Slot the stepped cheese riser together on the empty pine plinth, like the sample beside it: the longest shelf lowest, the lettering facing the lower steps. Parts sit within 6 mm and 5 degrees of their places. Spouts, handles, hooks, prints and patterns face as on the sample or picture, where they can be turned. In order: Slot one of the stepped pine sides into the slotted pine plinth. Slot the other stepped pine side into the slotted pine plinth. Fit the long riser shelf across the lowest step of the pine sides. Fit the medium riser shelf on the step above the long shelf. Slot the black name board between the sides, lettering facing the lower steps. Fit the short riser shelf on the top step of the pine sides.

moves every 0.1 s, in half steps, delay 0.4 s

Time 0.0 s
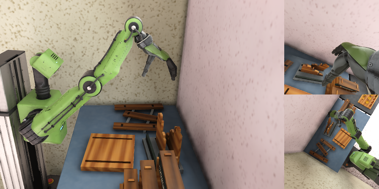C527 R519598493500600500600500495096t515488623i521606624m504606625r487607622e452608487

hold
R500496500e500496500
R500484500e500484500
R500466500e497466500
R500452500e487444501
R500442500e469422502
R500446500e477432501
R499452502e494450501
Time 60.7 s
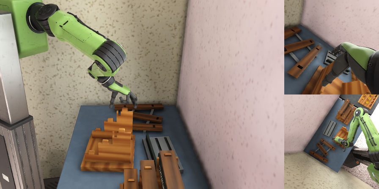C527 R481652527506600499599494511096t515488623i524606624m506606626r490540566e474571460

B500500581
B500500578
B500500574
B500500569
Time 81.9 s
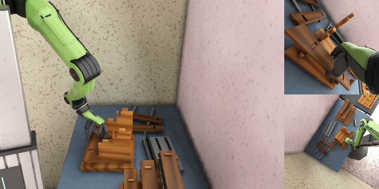C527 R452682494498594466600504503048t516514625i524578626m507576626r490543556e452583462

R498508499500500500500t499528493m499478492e500506500
R498510499e501510498
R498510499e501510498
R500512500t499528494m499480494e500510500
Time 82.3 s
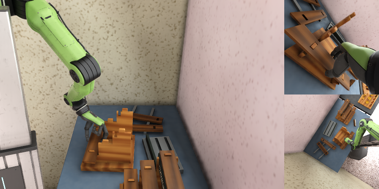C527 R452683494498594466600504503048t516514625i524578626m507576626r490543556e452585462

R500512500e498510499
R500512500e498508499
R500512500e498508499
R501510498
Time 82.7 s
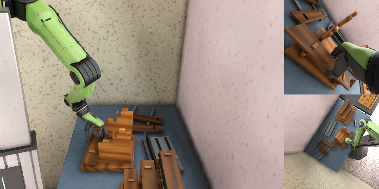C527 R452684494498594466600503503048t515514624i524578626m507576625r490543556e452586462

R504504498500500500500t503526494i499488498m499480494
R503502500i498483496m500492500
Ri498486497
R503500500t501518496i499490498
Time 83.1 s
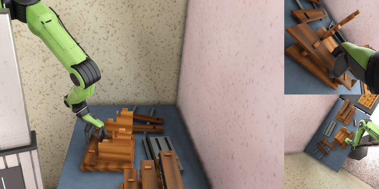C527 R451686494497594466600504503039t513519624i524575625m506571624r490543556e452588462

Rt502519495i499492499
hold
hold
hold
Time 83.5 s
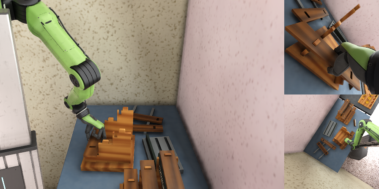C527 R452687494497594466600504503021t514528622i523568624m506560623r490543556e452589462

R503500500
R503502500
R503504500e503506500
R502506501e503508500
R502506501e503508500
R503506500i500491498m499493497e502508501
R504508501e502510501
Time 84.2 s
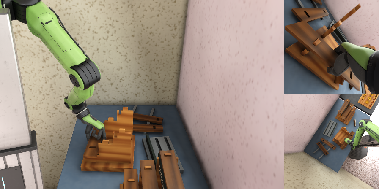C527 R452688494497594466600505503022t514527623i523569624m506560623r490543556e451589462

R504510501e502510501
R503512502e502510501
R503514502e500510500
R503514502e500510500
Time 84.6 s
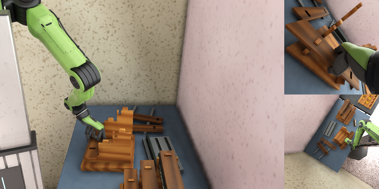C527 R451689494497594466600504503020t514528622i523568624m506558623r490543556e452591462

R503516502t503519494i499497499e500508500
Re500506500
R503518502
hold
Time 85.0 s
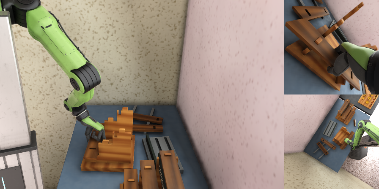C527 R452690494498594465600503503018t515529622i523566624m506557622r490543556e452592462

hold
hold
hold
R503520500
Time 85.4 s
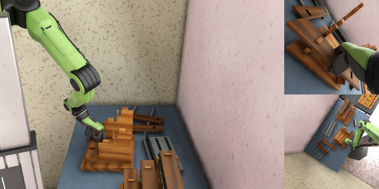C527 R452690494499593464600502504017t515530622i522566623m506557622r490543556e452593462

R503522500e497510498
R502526501e497514498
R502530501e495514496
R506502502499500502500e501500498
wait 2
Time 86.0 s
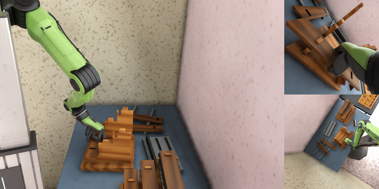C527 R452690494500593464600502504017t515529622i522566623m506557622r490543556e452593462

Rt500517495i500495499
hold
hold
R498504499
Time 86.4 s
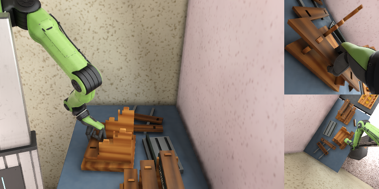C527 R453690495501593463600501504017t517530621i522567623m506557622r490543556e453594463

R497504500
R496504499
Rt500515496m500494498
R497506500
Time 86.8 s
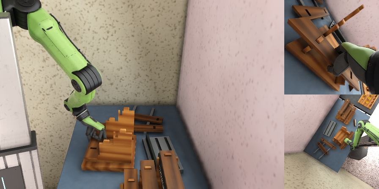C527 R453690494500593463600501504017t517531621i523567623m506558622r490543556e453594463

R499506502503500502500
hold
hold
R500504503
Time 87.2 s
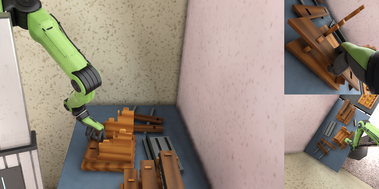C527 R452690494500593463600502504017t517531621i523568623m506558622r490543556e452594462

R499502502502502501500
R499502502503504500500
R496502502503504500500
hold
hold
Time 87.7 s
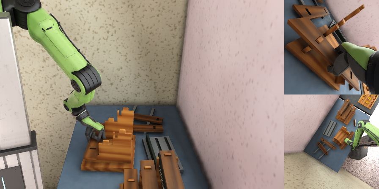C527 R452690494500593463600502504017t516531622i523567623m506558623r490543556e452594462

hold
R500500503
R500498503
R500496500
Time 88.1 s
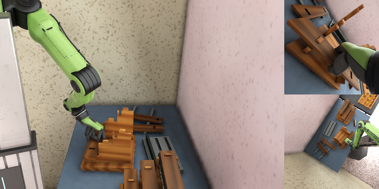C527 R451690494500593463600501502017t516531622i523567623m506558623r490543557e452594462

hold
R500498497
R500500497
R500502497
R501504498
R500504500
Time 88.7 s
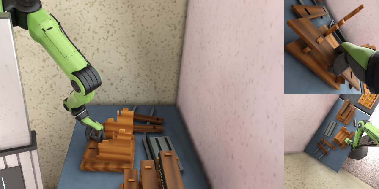C527 R451690494499593464600502502017t516531622i523567623m506558623r490543556e452594462

R500504500500500500500t500516496i500495500m500493497
R502504501
hold
hold
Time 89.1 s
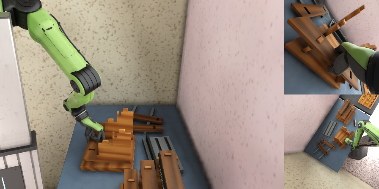C527 R451690493499593464600502502017t516531622i523567623m506558623r490543556e452594462

R500502500
hold
hold
R500504500
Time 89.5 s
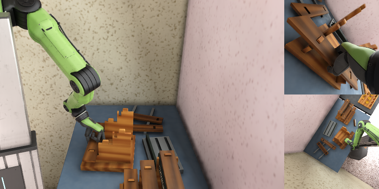C527 R451691493499593464600502501017t516530622i523568624m507557622r490543556e451595462

R500508500e500506500
R500510500e500510500
R500510500e501510498
R500508500
R500510500t501517495m499496498
R500512500e498508499
hold
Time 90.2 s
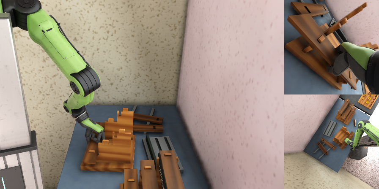C527 R451692493499593464600502501017t516530622i523567624m507557622r490543556e451596462

R498512499
hold
hold
R497506498500500503500
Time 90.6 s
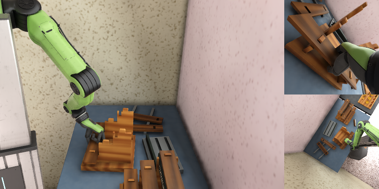C527 R452692493500593464600501501016t516531622i523567623m506556622r490543556e452597462

R497504498t501513496i500497499m500497499
R497502498t500504499i500499500m500499500
Rt500499500i500501500m500501500
Rt500498500i500502500m500502500
Rt500497500i500503500m500503499
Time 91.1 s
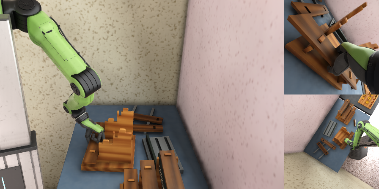C527 R451692494500593464600501501016t516531622i522567624m506557622r490543556e452597462

Rt500497500i500504501m500503500
Rt499485502i500515502m500517502r500497503
Rt499477502i501528501m500523503r500498504
Rt499479502i501530500m500526503r500498509
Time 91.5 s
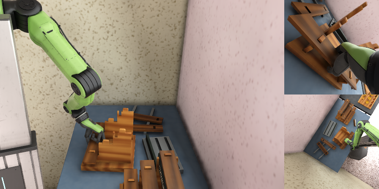C527 R451692493499593464600501502021t516528622i522569623m506559622r490543556e452597462

Ri502526498m500517501
Rt500495500i502517496r500500503
Ri501500500r500500503
R500504497502500501500i500489502m500501500r500500503
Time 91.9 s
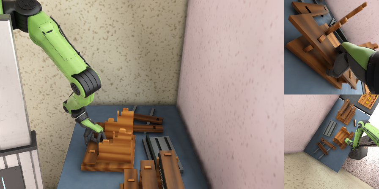C527 R451692493499593464600502502048t515514624i522580625m506575624r490541559e452596462

Rt500499500i500486503
R501504498r500501503
Ri500494501r500501502
Ri500494501r500501501
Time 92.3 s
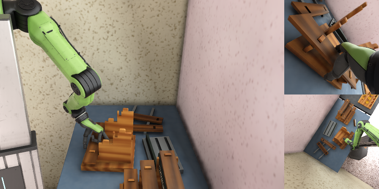C527 R451692493499593464600501501082t515502624i524607623m506592625r490540564e452597462

R497502498i500494501
R497494498502500501500r500500499
R497480498503500500500i501495500
R497460498504500495500i500499500r500500498
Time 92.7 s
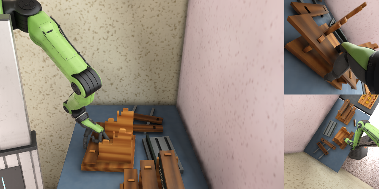C527 R451692493499594465600501501078t515501624i523596625m506592625r490540568e452596462

R497442500505500494500i500502500
R501426516510500490500i500503500
R507418535514498488500t500504500i500497500m500496500
R507418552517496487500
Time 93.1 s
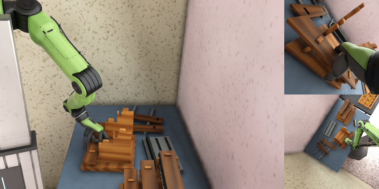C527 R451690493500594466600501501075t515501624i524590626m506592625r490541567e453595461

R504422562518494486500t500501500i500501500m500499500
R500426567521494488500t500507500i500498500m500496500r500500499
R497430568523492489500t500502500i500499500m500499500r500499500
R497442562522494491500t500506500i500497500m500497500
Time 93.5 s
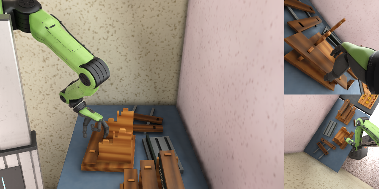C527 R452675497506596472600494502074t515502624i524591626m506591625r490541566e461586464

R495456551519494494500t500498500i500500499m500501500
R496472539514496498500t500498500
R497484525510498500500i500501500
R498492513506498499500
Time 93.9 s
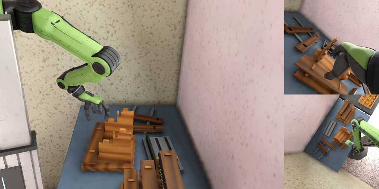C527 R453659511515598488599485505065t515507625i524588626m506587625r490541566e469579476

hold
R500500500500500500500
hold
hold
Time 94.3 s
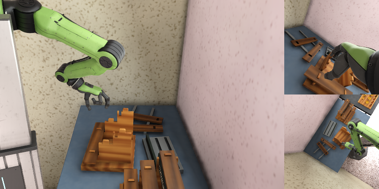C527 R452653520518598499598482506067t515506625i524588625m506588625r490540566e472576484

hold
B501500497
B506500488
B513500475
B519499462
B525499450
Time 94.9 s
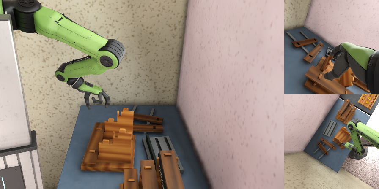C527 R452652521518598500598482506067t515506625i524588625m506588625r490540566e472576484

R500500500 B530498441
B534498434
B536498428
B538497425
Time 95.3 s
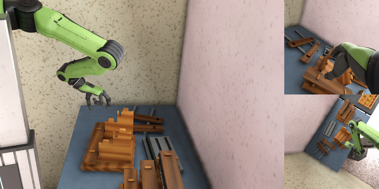C527 R454652518518598498598482498067t515506625i524588625m506588625r490540566e472576482

B539497422
B539497424
B537497428
B534498434
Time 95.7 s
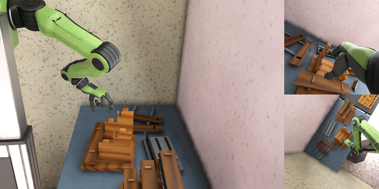C527 R458652513517598494596482478067t515506625i524588625m506588625r490540566e469576474

B531498442
B526499451
B520499461
R500500500 B513499473
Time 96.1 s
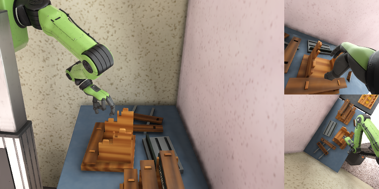C527 R462652505515598491588482457067t515506625i524588625m506588625r490540566e463576465

B507499485
R500500500
hold
hold
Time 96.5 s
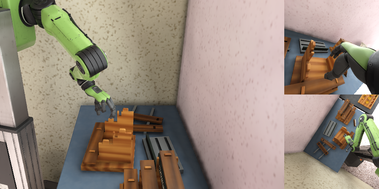C527 R463652501514598489582482445067t515506625i524588625m506588625r490540566e458576460

hold
R508498509502500497500 B500500500
R518494516508500493500
R533488529509500487500
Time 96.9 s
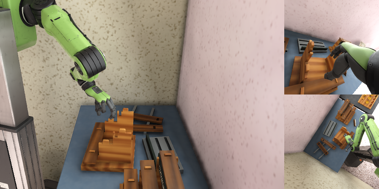C527 R463652501514598489581482444067t515506625i524588625m506588625r490540566e457576460

R546482542513500482500
R560480557517500477500
R572480568516502475500
R578488572515508476500
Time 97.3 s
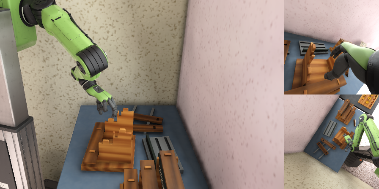C527 R466651503517598492580481444067t515506625i524588625m506588625r490540566e459576461

R579498571518514479500
R574514562516522485500
R568530553517530490500
R552544543517534497500
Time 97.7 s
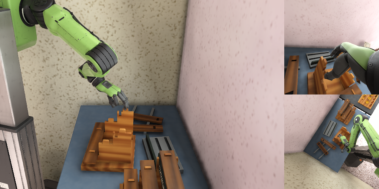C527 R480648516533594502576475440067t515506625i524588625m506588625r490540566e466576469

R537552537516534502500
R524560535515534503500
R518564533515534506500
R511568533512536507500
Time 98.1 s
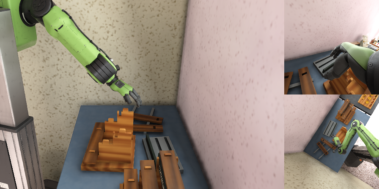C527 R496652529543590506561476424067t515506625i524588625m506588625r490540566e464589476

R508572533512536507500
R504574532512534507500
R500572530511534505500
R497564525509532504500
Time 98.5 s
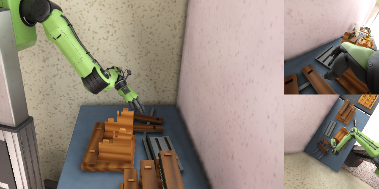C527 R501665537541591505539487409067t515506625i524588625m506588625r490540566e457605487

R496552519506526502500
R495538511503518502500
R498524506502512501500
hold
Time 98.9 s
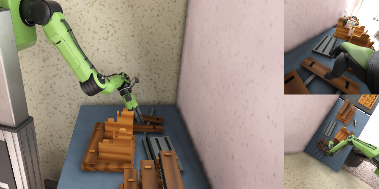C527 R502681543538593502515496401067t515506625i524588625m506588625r490540566e451615503

R500502500
hold
hold
hold
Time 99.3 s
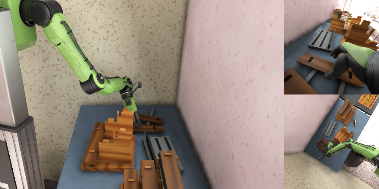C527 R501688545537593499502498400067t515506625i524588625m506588625r490540566e448618513

R498508499
R498518496502500501500
R498526496
R500528497503500502500
R498528499503500502500
R500522500
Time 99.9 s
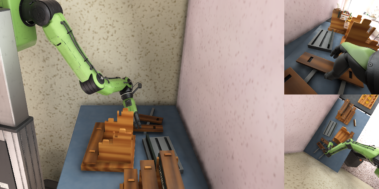C527 R501689545536593500502499400067t515506625i524588625m506588625r490540566e448619513

R500512500502500501500
hold
hold
hold
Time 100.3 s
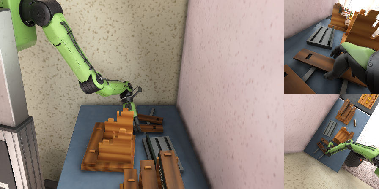C527 R501695544535594501502501400067t515506625i524588625m506588625r490540566e447619515

hold
Rt500504500i500496500m500496500
Ri500495500m500495500
Rt500504500i500495500m500495500
Rt500504500i500495500m500495500
Rt500504500i500495500m500495500
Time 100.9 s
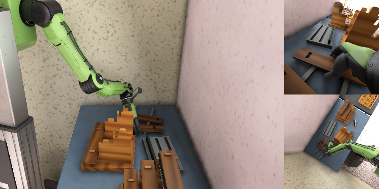C527 R501696544534594502502501400067t515506625i524588625m506588625r490540566e447620515

Rt500504500i500495500m500495500
Rt500504500i500495500m500495500
Ri500498500m500498500
Rt501515498i499494499m500494498r500501498
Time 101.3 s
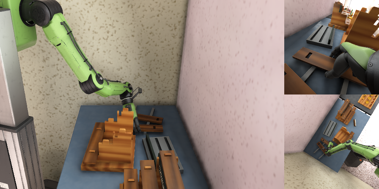C527 R501696544534594502502501400055t515511625i524581625m506581625r490540566e447620515

Rt502525495i499490498m500490497r500500497
Rt502528494i499488498m500488497r500500497
Rt502529494i499485498m499485497r500500497
Rt502528494m499485496r500500497
Rr500500497
Ri499485497r500500497
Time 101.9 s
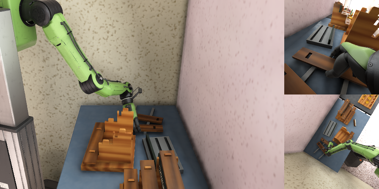C527 R501696544534594502502501400049t515514624i523578625m506578625r490540564e447620515

hold
Rr500501498
R499494502
R499482502500500497500
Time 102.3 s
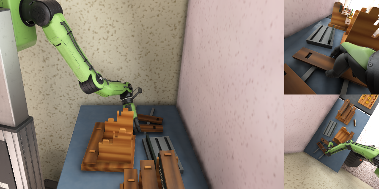C527 R501696544534594502502501400048t515514624i524577626m506577625r490540560e447620515

R499466504498496496500r500501499
R503448510501488496500
R503432517501480496500
R497420520500472497500r500501499
